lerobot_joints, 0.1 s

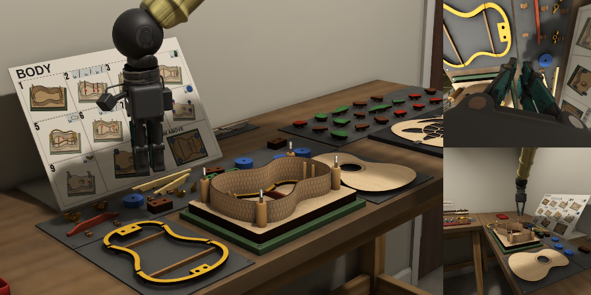R joints 121 9 45 95 -55 -54 8, 743 53 1000, -1 0 -100, 80 -59 -1, 13. Torso joints 711. Base. Camera -67 938 1437, 56 -76 -33, -81 -58 -4
{"j1.pos": 120.8, "j2.pos": 9.4, "j3.pos": 44.7, "j4.pos": 95.2, "j5.pos": -55.3, "j6.pos": -53.8, "j7.pos": 7.6, "grip.pos": 12, "t1.pos": 711.3, "forward.pos": 0.0, "left.pos": 0.0, "turn_left.pos": 0.0}

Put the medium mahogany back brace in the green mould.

{"j1.pos": 114.7, "j2.pos": 6.5, "j3.pos": 48.7, "j4.pos": 85.8, "j5.pos": -57.7, "j6.pos": -57.7, "j7.pos": -9.3, "grip.pos": 12, "t1.pos": 710.6, "forward.pos": 0.0, "left.pos": 0.0, "turn_left.pos": 0.0}
